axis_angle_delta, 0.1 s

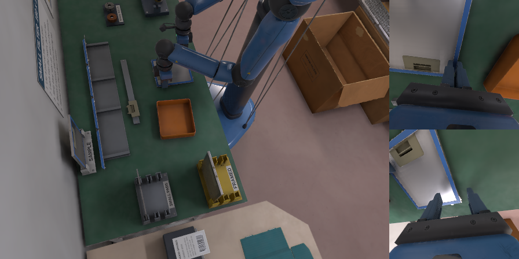R 241 -102 31, 5 18 -98, -26 -95 -19, 60. L 366 28 18, 1 5 -100, 11 99 5, 9. Base. Camera 600 696 1082, -24 -35 -90, -93 35 12

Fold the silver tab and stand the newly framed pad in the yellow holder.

right position: 0.0 -0.5 0.3
left position: -0.1 0.1 0.3; rotation: -0.61 0.44 0.65 0.2; gripper: 0.0
base: 0.0 0.0 0.0
